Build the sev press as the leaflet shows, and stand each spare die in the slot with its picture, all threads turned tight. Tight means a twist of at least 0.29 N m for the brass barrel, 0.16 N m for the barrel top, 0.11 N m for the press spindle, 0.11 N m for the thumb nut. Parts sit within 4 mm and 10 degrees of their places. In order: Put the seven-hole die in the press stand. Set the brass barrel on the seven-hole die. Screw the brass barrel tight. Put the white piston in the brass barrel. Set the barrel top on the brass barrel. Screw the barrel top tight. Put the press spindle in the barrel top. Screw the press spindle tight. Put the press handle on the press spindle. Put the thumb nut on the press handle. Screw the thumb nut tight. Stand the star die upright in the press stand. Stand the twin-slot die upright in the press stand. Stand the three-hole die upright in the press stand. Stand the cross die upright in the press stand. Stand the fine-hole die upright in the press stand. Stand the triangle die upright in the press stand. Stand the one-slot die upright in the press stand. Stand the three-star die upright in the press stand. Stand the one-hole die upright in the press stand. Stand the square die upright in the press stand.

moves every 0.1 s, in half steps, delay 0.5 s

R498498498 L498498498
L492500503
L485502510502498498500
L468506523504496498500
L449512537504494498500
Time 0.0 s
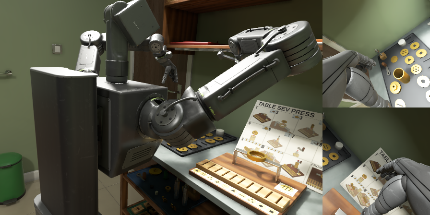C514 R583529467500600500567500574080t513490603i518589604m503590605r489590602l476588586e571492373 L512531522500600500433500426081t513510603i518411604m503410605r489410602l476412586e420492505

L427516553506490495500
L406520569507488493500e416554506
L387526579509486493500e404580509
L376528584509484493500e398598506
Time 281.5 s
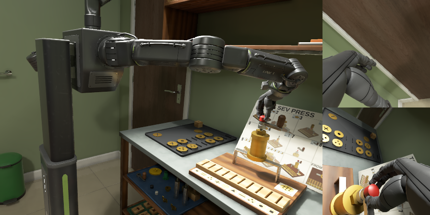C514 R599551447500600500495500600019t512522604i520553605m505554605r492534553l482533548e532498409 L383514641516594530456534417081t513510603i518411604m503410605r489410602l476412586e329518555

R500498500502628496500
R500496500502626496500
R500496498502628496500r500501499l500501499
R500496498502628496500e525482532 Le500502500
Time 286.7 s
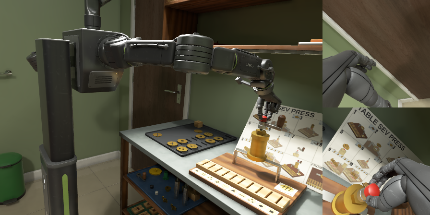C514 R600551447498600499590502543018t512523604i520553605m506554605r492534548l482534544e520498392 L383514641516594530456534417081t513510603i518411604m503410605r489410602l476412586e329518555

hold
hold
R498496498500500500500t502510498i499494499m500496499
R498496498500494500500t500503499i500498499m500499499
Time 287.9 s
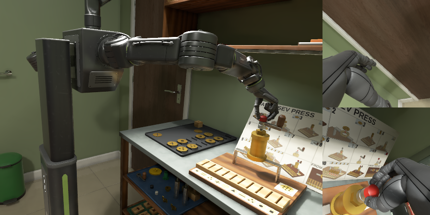C514 R600551447499600499600501497022t513520605i520555606m505555605r491536547l482535543e522496395 L383514641516594530456534417081t513510603i518411604m503410605r489410602l476412586e329518555

R500496500504372500500r500498504e556488581
R500496502504378500500r500498503
R498494504504412498500
R498494504504450498500r500500502l500500501
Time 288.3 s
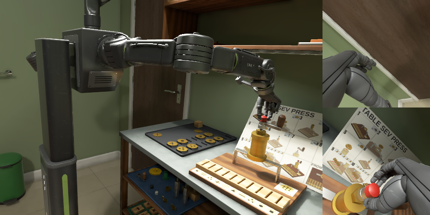C514 R599551446498600498578503563031t513517604i520561606m505561605r491536548l481535544e520498393 L383514641516594530456534417081t513510603i518411604m503410605r489410602l476412586e329518555

R496496502l500500501
hold
Rr500501501
R498500498
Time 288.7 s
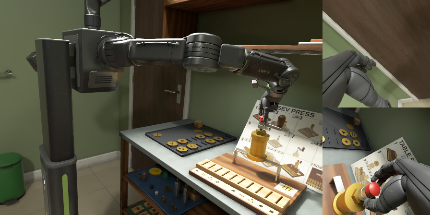C514 R599551446499600498517502599032t513516604i520562606m505562605r492533553l482533549e528497404 L383514641516594530456534417081t513510603i518411604m503410605r489410602l476412586e329518555

Rt500505500i500494500m500495500
hold
Rt500505500i500493500m500495500
Rt500504500i500493500m500495500
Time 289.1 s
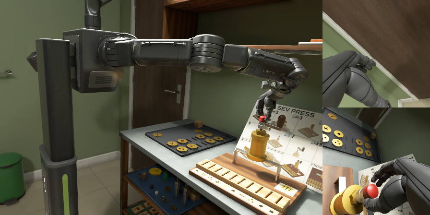C514 R600551447500600500495500600032t513516604i520562606m505562605r492533555l482533550e532497410 L383514641516594530456534417081t513510603i518411604m503410605r489410602l476412586e329518555

Rt500499500i500493500m500495500
Ri500498499m500495500
Rt500506499i499496498m500498499
Rt501513497i499494498m500498498r500500498l500500498
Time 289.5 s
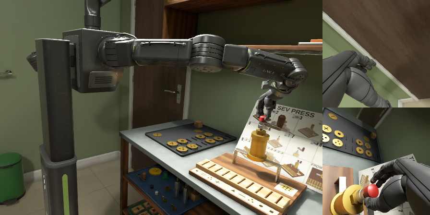C514 R600551447500600500495500600025t513520604i520558606m505558605r492534555l482533550e532497410 L383514641516594530456534417081t513510603i518411604m503410605r489410602l476412586e329518555

Rt501515496i499493498m500497497l501500498
Rt501513497m500496498r500500497
R498498498500522500500i498492498m500494498l501500498
R498498498498562500500t501512497r500500498
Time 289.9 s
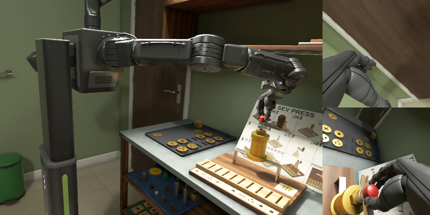C514 R599551447500600500495500600022t513519605i521553606m505554606r492534555l482533550e532497410 L383514641516594530456534417081t513510603i518411604m503410605r489410602l476412586e329518555

R498498498498598500500t501513497i498491498r500500498l500500498
R498500498500618498500t502514496i499490497r500500498l500500498
R498500498502626498500r500500498
R500500498502628496500i498490497m500493498r500500498l500501498
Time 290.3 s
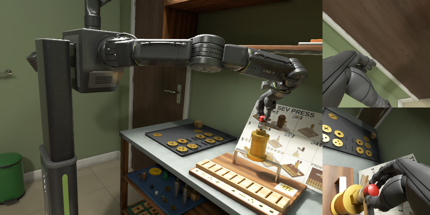C514 R599551447500600500495500600019t513522604i521554606m505555605r492534553l482533548e532497410 L383514641516594530456534417081t513510603i518411604m503410605r489410602l476412586e329518555

R500498500502628496500m500493497r500501498
R500498500502628496500
R500500498502628496500e507490511
R500498498502628496500
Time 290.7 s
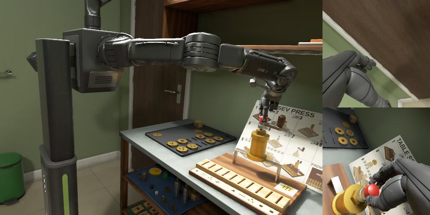C514 R599551447499600498539503592019t512523604i520554606m505555605r492534551l482533546e525497399 L383515641516594530457534417081t513510603i518411604m503410605r489410602l476412586e329518555

R500498498500606496500t503513497r500501499l500501499
R500498498500568496500
hold
hold
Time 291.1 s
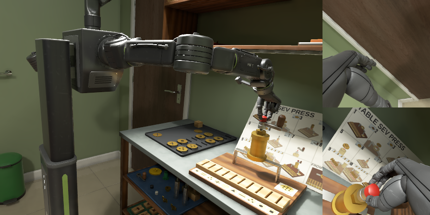C514 R599551447498600498590502543018t512523604i520554606m505555605r492534548l482534544e520498392 L383514641516594530456534417081t513510603i518411604m503410605r489410602l476412586e329518555

hold
hold
Rt503511498i499493498m500496499
R498498498498494500500t501504499i500498499m500499499
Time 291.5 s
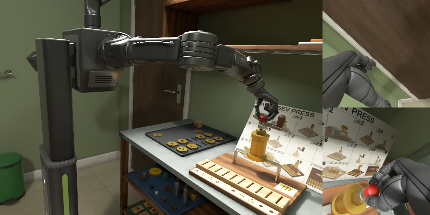C514 R600551447499600500598501483019t512522604i520553606m505554605r492535548l482535543e523496397 L383515641516594530456534417081t513510603i518411604m503410605r489410602l476412586e329518555

R498498498500460500500t500499500i500501500m500501500
R498500498500420502500t500499500i500501500m500501500
R496500498500390502500t500498500i499502500m500502500
R496498498500378500500t500498500i500502500m500502500
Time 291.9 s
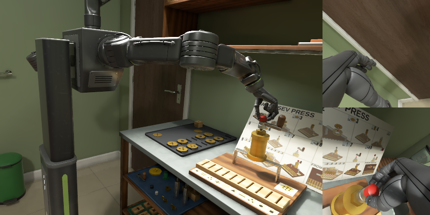C514 R600551447500600500598500478019t512522604i520553606m505554605r492535547l482535543e524496398 L383514641516594530456534417081t513510603i518411604m503410605r489410602l476412586e329518555

R498498498502374498500t500495500i499507500m500505500r500500501l500499501
R500496498504374498500t500497500i500508499m500506500r500500503l501498502
R500496498504372500500i500505499m500504500r500499503l500499504e525490534
R500496500504372500500i500501500m500501500r500499506l500499503
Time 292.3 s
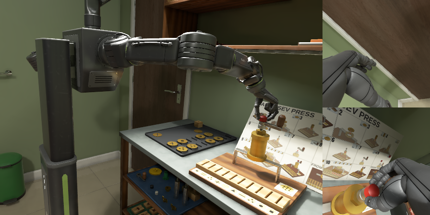C514 R600551447499600499600501505022t512520605i521555606m505556605r492535547l482535543e522497395 L383514641516594530456534417081t513510603i518411604m503410605r489410602l476412586e329517555

R500496500504372500500i500499500
R500494502506378497500l500500501e564494598
R498494504506412497500l500500501
R498494504504450498500r500500501l500500501
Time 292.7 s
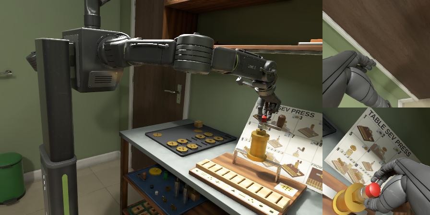C514 R599551446499600498572502569032t512517605i520562605m505562605r492535549l482533544e520498393 L383514641516594530456534417081t513510603i518411604m503410605r489410602l476412586e329518555

Rl500500501
Rl500500501
Rl501500502
hold
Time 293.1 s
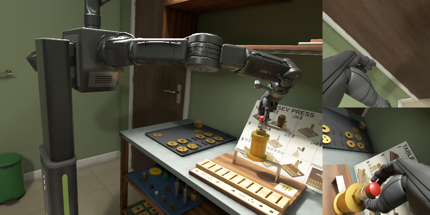C514 R599552446499600499510501600033t512516605i520562605m505562605r492534554l482533547e528497404 L383514641516594530456534417081t513510603i518411604m503410605r489410602l476412586e329517555

Rt501505500i500495500m500495500
hold
Rt500505500i500495500m500495500
Rt500505500i500495500m500495500
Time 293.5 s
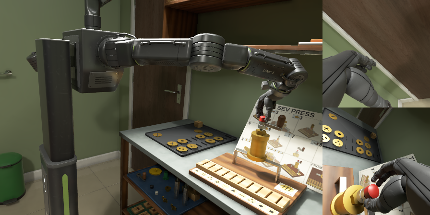C514 R599551447500600500495500600033t512516605i520562605m505562605r492534555l482533548e532496410 L383514641516594530456534417081t513510603i518411604m503410605r489410602l476412586e329518555

Rt500499500i500495500m500495500
Rt500499500i500495500m500500499
Rt500505499i499499499m500498499
Rt501512497i499498498m500496498r500500498l500500499
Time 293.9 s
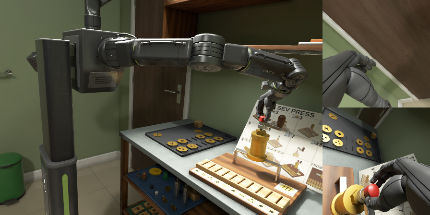C514 R599551447500600500496500600024t513520605i520558605m505557605r492534555l483533550e532497410 L383514641516594530456534417081t513510603i518411604m503410605r489410602l476412586e329518555

Rt501513497i499497499l500500498
Rt501511497r500500497
R498498500500522500500t500509498i499495499m500495499l500500498
R498498500498562500500r499500498l500500498
R500498498498598500500r499500498
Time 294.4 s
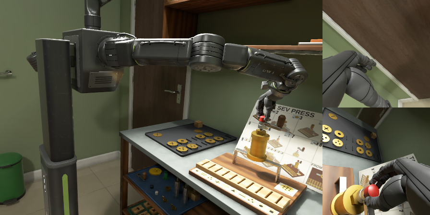C514 R599551447500600500496500600021t513521605i520554605m505555605r492534555l483533550e532497410 L383515641516594530456534417081t513510603i518411604m503410605r489410602l476412586e329518555

R498498498500618498500t501510498r500500498l501501498
R498498498502624498500t501511497m500494498r500500498
R500498500502626496500t502512497i499493498r500500498l500501498
R500498500502628496500m500492497r500500498
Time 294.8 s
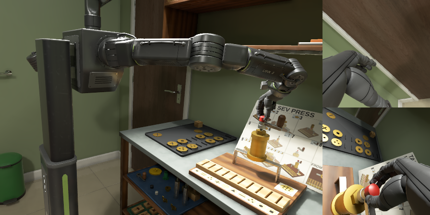C514 R599551447500600499502501600019t513523604i520555605m505555605r492534552l482533547e531496409 L383514641516594530456534417081t513510603i518411604m503410605r489410602l476412586e329518555

R500498500502628496500r500501498l500500498
R500498500502628496500l500501499
R502498500500628496500m499493497
R502496498500608496500
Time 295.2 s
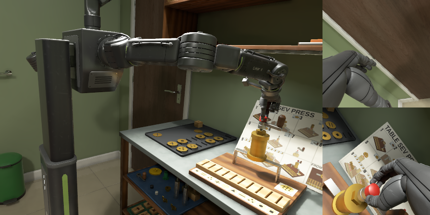C514 R599551447498600498562503578019t512523604i520555605m505556606r492534550l483534545e523497396 L383514641516594530457534417081t513510603i518411604m503410605r489410602l476412586e329518555

R502496498498568496500r500501499
R500496498
R500496498498510498500
Rt502513496m500494498
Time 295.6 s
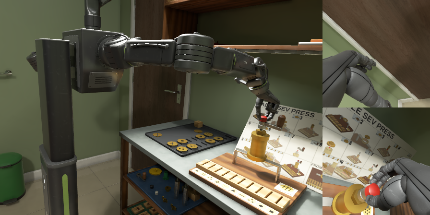C514 R599551447498600500599502517019t512523604i520555605m506555605r492535548l482535543e520498393 L383514641516594530456534417081t513510603i518411604m503410605r489410602l476412586e329518555

hold
hold
Rt501510498i499496499m500496499
R498498498500494500500t500504500i500499500m500499500
